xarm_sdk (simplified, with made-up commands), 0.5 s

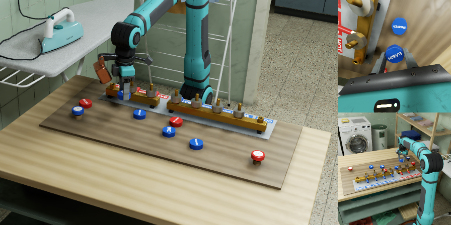R 697 17 99, 0 -1 -100, 68 73 0, 46. Base. Camera 2171 1005 1004, -77 -42 -48, -50 86 6
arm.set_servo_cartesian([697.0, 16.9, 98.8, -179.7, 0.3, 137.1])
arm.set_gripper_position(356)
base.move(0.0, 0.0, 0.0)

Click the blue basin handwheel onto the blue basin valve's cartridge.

arm.set_servo_cartesian([610.2, 118.8, 142.3, -180.1, -0.2, 162.9])
arm.set_gripper_position(279)
